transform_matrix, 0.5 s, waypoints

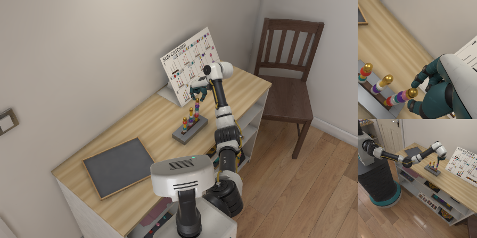R 526 -607 992, 0 0 -100, 95 32 0, 11, tips 12 28 125, 19 63 126, 7 45 71, -10 40 64, -21 40 56. Base. Camera -227 303 2063, 48 -50 -72, -72 -70 0
matrix: -0.319 0.948 0.000 0.526 0.948 0.319 0.005 -0.607 0.005 0.002 -1.000 0.992; gripper: 0.011; thumb: 0.012 0.028 0.125; index: 0.019 0.063 0.126; middle: 0.007 0.045 0.071; ring: -0.010 0.040 0.064; little: -0.021 0.040 0.056
base: 0.000 0.000 0.000

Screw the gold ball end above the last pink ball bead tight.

matrix: -0.318 0.948 0.000 0.526 0.948 0.318 0.005 -0.607 0.005 0.002 -1.000 0.992; gripper: 0.000; thumb: 0.011 0.044 0.123; index: 0.023 0.047 0.123; middle: 0.007 0.045 0.070
